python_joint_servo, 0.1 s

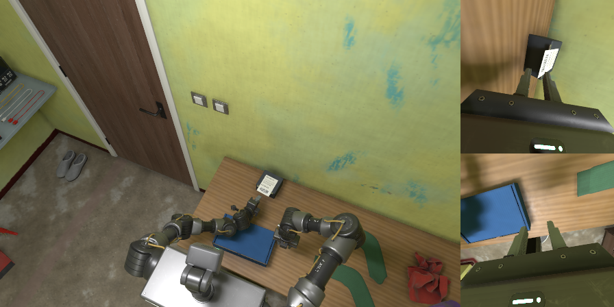R joints 96 20 -125 115 -57 -8 0, 436 -173 218, 0 0 -100, 1 -100 0, 40. L joints 37 9 -83 65 29 -43 -35, 648 38 95, 86 -10 -50, 50 -7 86, 25. Torso joints 887. Base. Camera -61 -196 1793, 46 25 -85, 41 -91 -5
right.servo_j([1.677, 0.350, -2.189, 1.999, -1.001, -0.137, -0.008])
right.gripper.move(0.040)
left.servo_j([0.638, 0.149, -1.441, 1.137, 0.511, -0.755, -0.611])
left.gripper.move(0.025)
torso.move(0.887)
base.move(0.000, 0.000, 0.000)

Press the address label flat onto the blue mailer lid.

left.servo_j([0.654, 0.116, -1.414, 1.046, 0.459, -0.704, -0.581])
